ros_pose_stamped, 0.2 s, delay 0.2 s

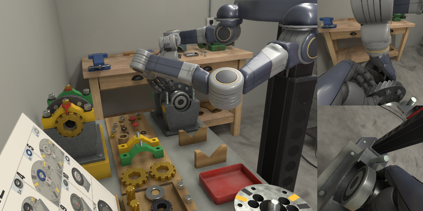R 387 -162 101, 48 7 -87, -88 6 -48, 59, tips 21 9 127, 22 81 129, 2 84 127, -18 87 125, -32 98 106. L 405 -97 174, -63 -5 -78, 0 100 -6, 14, tips 16 -28 124, 23 -57 122, 4 -57 121, -13 -56 118, -29 -52 107. Base. Camera 720 835 505, -25 -89 -39, -96 29 -5
right_pose: {position: {x: 0.3867, y: -0.1622, z: 0.1010}, orientation: {x: -0.671, y: 0.697, z: -0.148, w: 0.205}}
right_gripper: {position: 0.0588}
right_thumb: {thumb_x: 0.0213, thumb_y: 0.0089, thumb_z: 0.1266}
right_index: {index_x: 0.0224, index_y: 0.0813, index_z: 0.1285}
right_middle: {middle_x: 0.0020, middle_y: 0.0842, middle_z: 0.1272}
right_ring: {ring_x: -0.0179, ring_y: 0.0869, ring_z: 0.1253}
right_little: {little_x: -0.0317, little_y: 0.0977, little_z: 0.1060}
left_pose: {position: {x: 0.4055, y: -0.0974, z: 0.1744}, orientation: {x: -0.008, y: -0.943, z: 0.028, w: 0.332}}
left_gripper: {position: 0.0139}
left_thumb: {thumb_x: 0.0157, thumb_y: -0.0280, thumb_z: 0.1244}
left_index: {index_x: 0.0227, index_y: -0.0572, index_z: 0.1218}
left_middle: {middle_x: 0.0044, middle_y: -0.0566, middle_z: 0.1212}
left_ring: {ring_x: -0.0127, ring_y: -0.0561, ring_z: 0.1177}
left_little: {little_x: -0.0289, little_y: -0.0523, little_z: 0.1070}
base: {forward: 0.0000, left: 0.0000, turn_left: 0.000}

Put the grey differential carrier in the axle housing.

right_pose: {position: {x: 0.3860, y: -0.1629, z: 0.1011}, orientation: {x: -0.664, y: 0.705, z: -0.148, w: 0.199}}
right_gripper: {position: 0.0898}
right_thumb: {thumb_x: 0.0172, thumb_y: -0.0091, thumb_z: 0.1242}
right_index: {index_x: 0.0213, index_y: 0.0990, index_z: 0.1241}
right_middle: {middle_x: 0.0030, middle_y: 0.1027, middle_z: 0.1252}
right_ring: {ring_x: -0.0162, ring_y: 0.0993, ring_z: 0.1244}
right_little: {little_x: -0.0296, little_y: 0.1030, little_z: 0.1029}
left_pose: {position: {x: 0.4035, y: -0.0967, z: 0.1712}, orientation: {x: -0.005, y: -0.942, z: 0.025, w: 0.334}}
left_gripper: {position: 0.0293}
left_thumb: {thumb_x: 0.0156, thumb_y: -0.0217, thumb_z: 0.1245}
left_index: {index_x: 0.0223, index_y: -0.0671, index_z: 0.1244}
left_middle: {middle_x: 0.0043, middle_y: -0.0660, middle_z: 0.1238}
left_ring: {ring_x: -0.0128, ring_y: -0.0665, ring_z: 0.1203}
left_little: {little_x: -0.0283, little_y: -0.0687, little_z: 0.1084}
base: {forward: -0.0001, left: 0.0000, turn_left: 0.000}
